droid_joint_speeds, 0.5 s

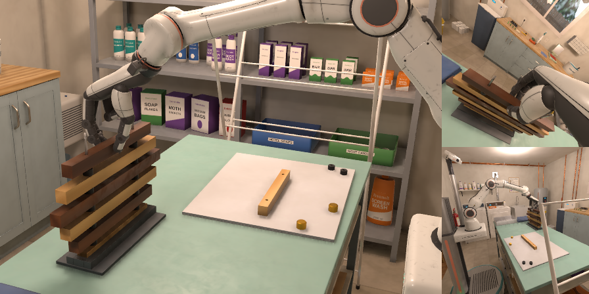R joints -3 35 70 -16 42 -3, 843 56 248, 2 0 -100, 100 -3 2, 20, tips 22 47 176, 34 88 178, 10 88 177, -14 61 79, -31 59 73. Torso joints 575. Base. Camera 221 1047 664, 32 -88 -34, -94 -35 2

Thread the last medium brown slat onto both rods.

[0.00, 0.00, 0.01, 0.00, -0.01, 0.01, 0.96, -0.007, -0.048, 0.020, 0.004, 0.023, 0.010, 0.001, 0.023, 0.012, 0.000, 0.000, 0.000, 0.000, 0.000, 0.000, 0.000, 0.000, 0.000, 0.000]
